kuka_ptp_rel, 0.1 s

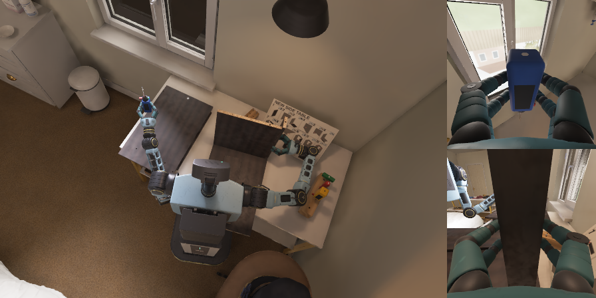R joints 16 57 -8 69 146 -96 -2, 459 -339 931, 12 99 0, 99 -12 0, 59, tips 18 -38 130, 19 37 131, -19 37 131, -19 -38 131. L joints -3 -2 27 125 38 -19 -122, 532 417 1007, 93 25 26, -25 97 -2, 34, tips 18 27 131, 19 -23 129, -19 -24 129, -19 27 132. Torso joints 607. Base. Camera -308 -12 2448, 41 -2 -91, 13 -99 8

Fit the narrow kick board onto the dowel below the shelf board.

R: PTP_REL {A1 0.25, A2 -0.14, A3 -0.15, A4 -0.39, A5 -0.14, A6 -0.20, A7 -0.11}
R: GRIP(44.8)
L: GRIP(19.3)
